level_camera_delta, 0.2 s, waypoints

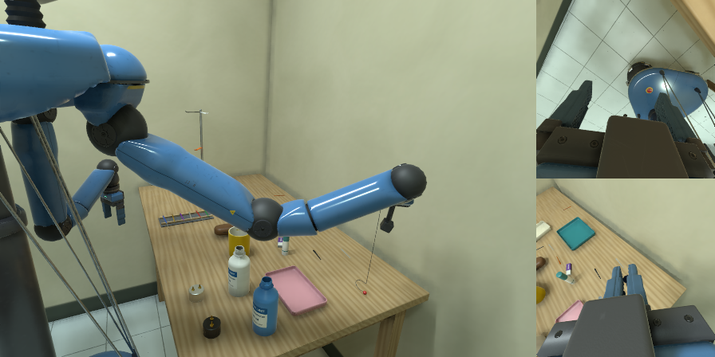R 339 326 787, 15 56 82, 98 0 -18, 10. L -630 607 1162, 0 100 0, 82 0 -57, 94. Base. Camera 631, 1 32 95, 100 -4 0

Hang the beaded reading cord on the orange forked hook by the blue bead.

R498487497503492500490 L500500500 B500500500
